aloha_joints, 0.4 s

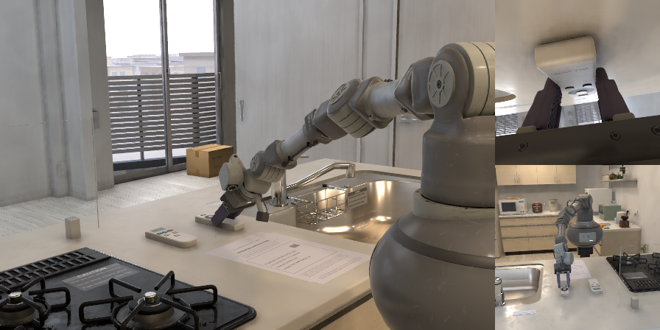R joints 34 96 40 37 -27 14 -27, 785 -244 24, 70 1 -71, -1 100 0, 42. Torso joints 278. Camera -293 851 461, 66 -73 -19, -74 -67 -2
[0.600, 1.674, 0.692, 0.654, -0.471, 0.238, -0.471, 0.45, 0.278]

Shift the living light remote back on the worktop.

[0.594, 1.685, 0.691, 0.640, -0.470, 0.233, -0.470, 0.83, 0.278]
